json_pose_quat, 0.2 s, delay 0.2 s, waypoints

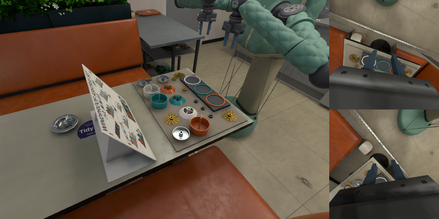R 570 107 986, 0 0 -100, -98 18 0, 40. L 509 334 986, 0 0 -100, -41 91 0, 41. Base. Camera 1060 1192 1351, -15 -72 -68, -98 20 1
{"right": {"position": [0.570, 0.107, 0.986], "rotation": [0.001, 0.642, -0.767, 0.002], "gripper": 0.040}, "left": {"position": [0.509, 0.334, 0.986], "rotation": [0.000, -0.212, 0.977, 0.000], "gripper": 0.041}, "base": [0.000, 0.000, 0.000]}

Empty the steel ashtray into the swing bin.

{"right": {"position": [0.571, 0.107, 0.986], "rotation": [0.002, 0.638, -0.770, 0.001]}, "left": {"position": [0.509, 0.333, 0.986], "rotation": [-0.001, -0.212, 0.977, 0.000]}, "base": [0.044, 0.024, 0.072]}
